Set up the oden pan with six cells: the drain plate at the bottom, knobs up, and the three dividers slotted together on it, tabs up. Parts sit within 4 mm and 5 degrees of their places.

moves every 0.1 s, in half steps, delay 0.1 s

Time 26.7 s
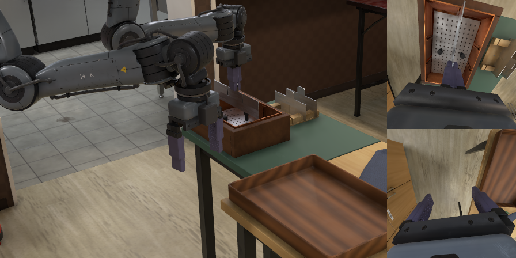C524 R492632523500600500572500569094e406593543 L521659685500600500587500549001e448599636

L500540500
L500540500
L500538500
L500528500e522500486
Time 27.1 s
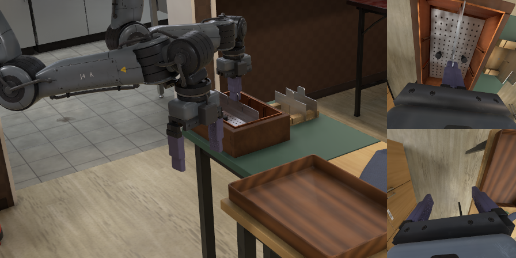C524 R492632523500600500572500569094e406593543 L521667685500600500587500549001e452599632

L500518500
hold
L500502500
hold
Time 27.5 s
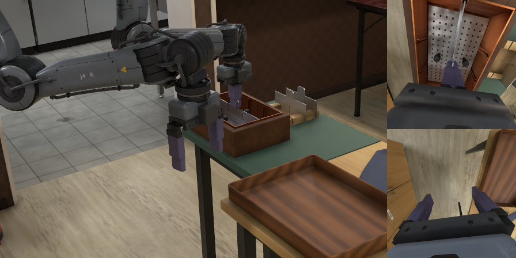C524 R492632523500600500572500569094e406593543 L521672685500600500587500549001e456599629

hold
L500500500500500500512
hold
hold
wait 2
